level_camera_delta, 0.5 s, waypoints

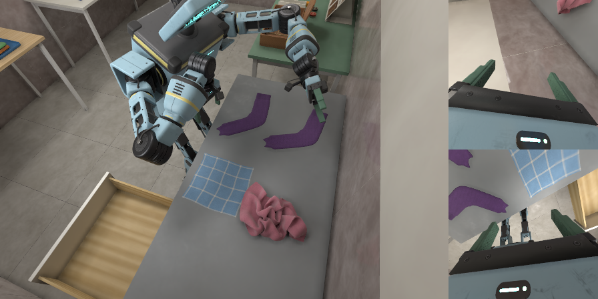R -90 686 665, 0 100 0, -61 0 -80, 110. L 322 639 592, 17 26 -95, 32 90 30, 110. Base. Camera 1792, -3 82 57, 100 4 0

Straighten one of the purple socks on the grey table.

R500500500 L527601574544451559500 B500500500
